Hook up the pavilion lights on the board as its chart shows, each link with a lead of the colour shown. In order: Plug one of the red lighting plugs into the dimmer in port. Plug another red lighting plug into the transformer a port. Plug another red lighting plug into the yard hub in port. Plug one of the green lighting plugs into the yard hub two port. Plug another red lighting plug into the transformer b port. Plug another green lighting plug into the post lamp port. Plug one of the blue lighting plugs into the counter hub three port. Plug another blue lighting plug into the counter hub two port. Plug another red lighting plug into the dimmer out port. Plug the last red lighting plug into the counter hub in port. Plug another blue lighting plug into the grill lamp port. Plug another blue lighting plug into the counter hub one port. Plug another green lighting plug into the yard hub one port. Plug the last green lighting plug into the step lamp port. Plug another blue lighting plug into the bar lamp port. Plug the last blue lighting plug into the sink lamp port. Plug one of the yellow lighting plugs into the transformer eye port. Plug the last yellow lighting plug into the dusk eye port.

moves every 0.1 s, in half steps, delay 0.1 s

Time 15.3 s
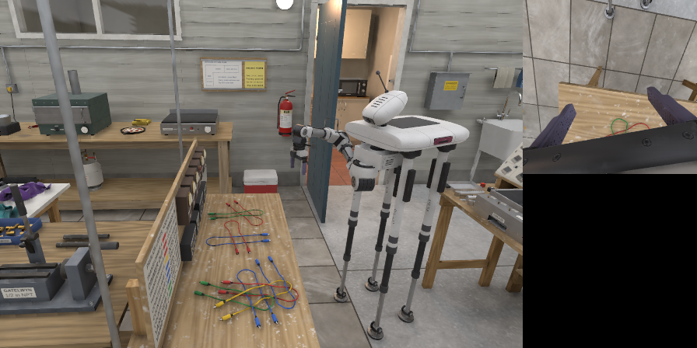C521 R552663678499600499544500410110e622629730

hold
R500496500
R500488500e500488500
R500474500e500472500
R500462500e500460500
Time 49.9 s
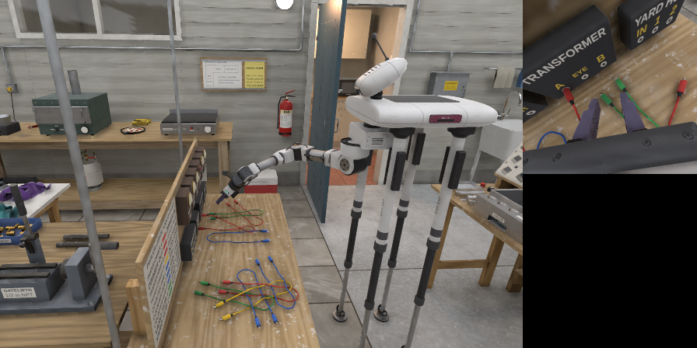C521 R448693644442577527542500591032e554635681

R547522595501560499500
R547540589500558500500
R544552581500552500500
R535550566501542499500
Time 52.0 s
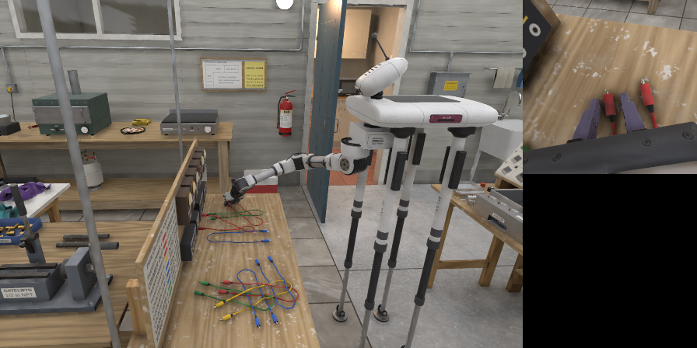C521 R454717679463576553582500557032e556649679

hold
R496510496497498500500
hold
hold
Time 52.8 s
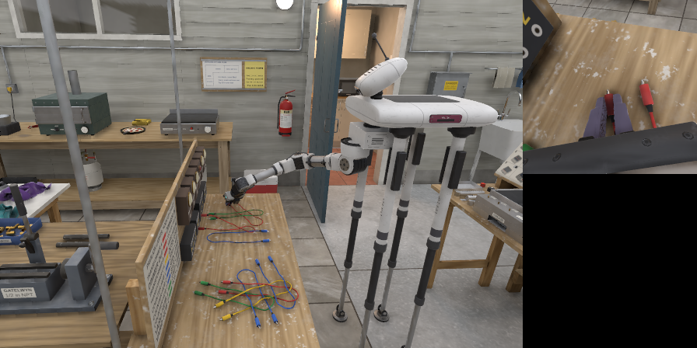C521 R453713678462576552581500559013e556646680

R469396492500456500500
R459414487500444500500
R455446486500438500500
R453474485500436503500
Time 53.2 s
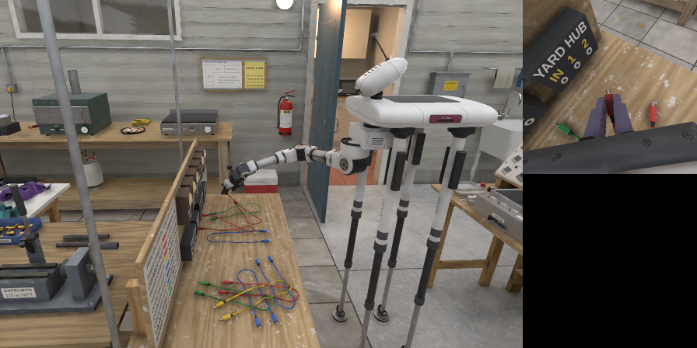C521 R445696676447577535554499584013e560635685

R452490486500436503500
R449508483500436503500
R446524483501440501500
R456540487500450503500
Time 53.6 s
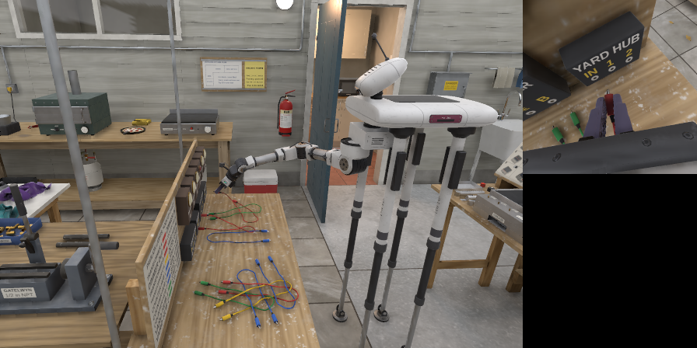C521 R435697673437577508512500599013e559636685

R467548493500464503500
R482534496500480500500
R494514497
R501502499500500500500
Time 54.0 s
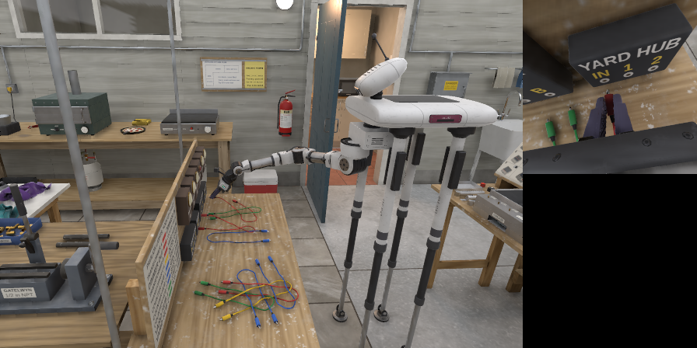C521 R431703671436577496494500600013e556640681

hold
hold
R490504499
R480506497
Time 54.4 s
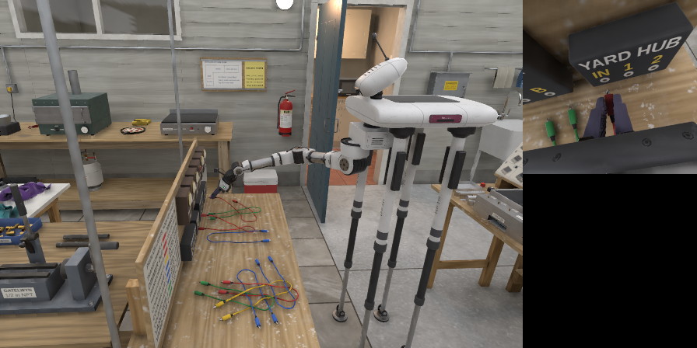C521 R430704671436577497495500600013e555641681

R476506496
R477504497
R479500499
R479500499
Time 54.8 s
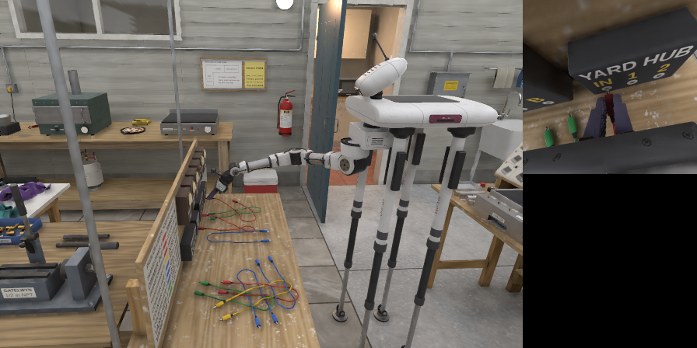C521 R426705671436577497495500600013e551641677

R477502500
R473504499
R475502500
hold
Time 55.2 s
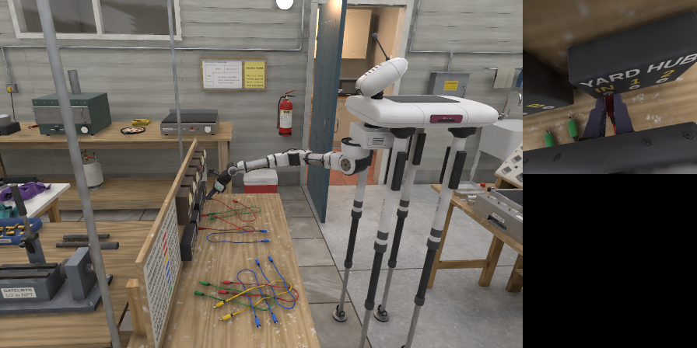C521 R424705671437578496495501600013e548642675

hold
hold
R494500500
R501498501
R504496501
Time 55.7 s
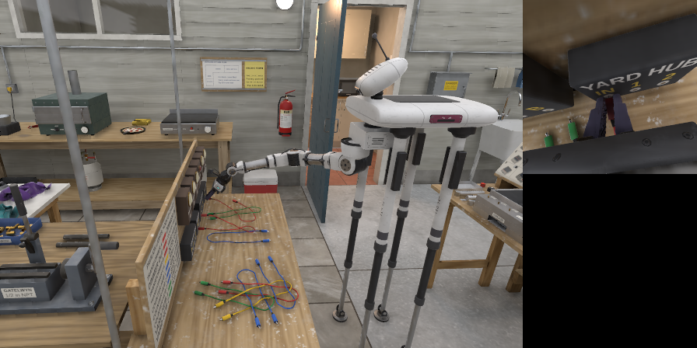C521 R424705670437577497495500600013e549642675

hold
hold
hold
R497498500
R492498500
